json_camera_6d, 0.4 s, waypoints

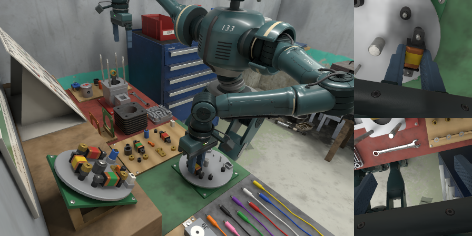R -241 -338 987, -6 84 54, -62 -46 64, 110. L 55 146 670, -6 84 54, -78 30 -55, 21. Base. Camera 525, 5 -84 -54
{"right": {"position": [-0.241, -0.338, 0.987], "rotation": [-0.785, 0.299, -0.543, -0.617, -0.455, 0.642], "gripper": 0.110}, "left": {"position": [0.055, 0.146, 0.670], "rotation": [0.621, 0.459, -0.636, -0.782, 0.299, -0.547], "gripper": 0.021}, "base": [0.000, 0.000, 0.000]}

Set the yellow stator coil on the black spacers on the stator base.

{"right": {"position": [-0.241, -0.338, 0.987], "rotation": [-0.785, 0.300, -0.542, -0.617, -0.455, 0.642], "gripper": 0.110}, "left": {"position": [0.056, 0.146, 0.671], "rotation": [0.614, 0.462, -0.640, -0.787, 0.295, -0.542], "gripper": 0.036}, "base": [0.000, 0.000, 0.000]}
